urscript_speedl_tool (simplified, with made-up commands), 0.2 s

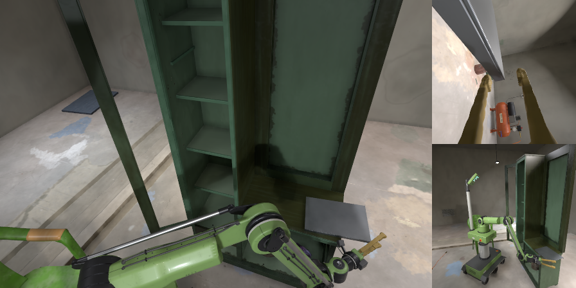R 621 1098 662, 88 1 48, 2 -100 0, 56. Camera 1639, -5 61 79, 100 9 0

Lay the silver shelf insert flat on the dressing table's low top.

speedl(in_tool([-0.011, 0.030, 0.017, 0.10, 0.47, -0.06]), a=5)
rq_move(107)
